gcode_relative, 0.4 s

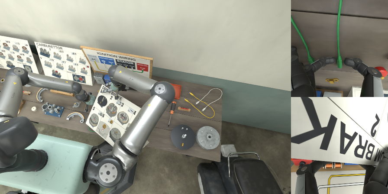R 533 -91 211, 12 13 -98, -20 97 10, 23, tips 0 -22 129, 23 109 123, 0 19 131, -23 101 131. L 472 131 0, 14 -4 -99, 1 100 -4, 18, tips 0 20 128, 23 -103 129, 0 -16 131, -23 -100 131. Base. Camera 115 -355 1208, 37 7 -93, 19 -98 0

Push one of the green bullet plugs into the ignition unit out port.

T1 G91 G1 X0.0 Y0.0 Z0.0 A0.0 B0.0 C0.0 S25.7
T1 M100 (index) 0.0 -4.3 1.3
T1 M100 (middle) 0.0 0.3 -1.0
T1 M100 (ring) 0.0 0.0 -1.2
T2 G91 G1 X-0.7 Y-0.7 Z0.4 A0.0 B0.0 C0.0 S7.0
T2 M100 (thumb) 0.0 -1.1 -0.1
T2 M100 (middle) 0.0 5.5 -0.3
